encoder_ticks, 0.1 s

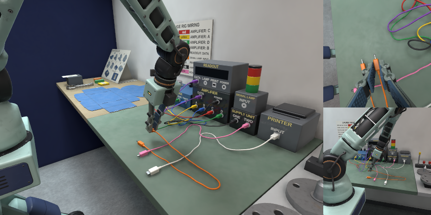R joints 63 45 59 113 -21 48 -89, 446 -27 67, -3 39 -92, 100 7 0, 12. Torso joints 304. Base. Camera 131 -537 355, 54 77 -35, 81 -58 -3
2768,2560,2725,3339,1809,2599,1030,12,304,0,0,2048

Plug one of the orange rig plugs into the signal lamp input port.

2789,2524,2738,3318,1856,2610,1077,0,304,0,0,2048
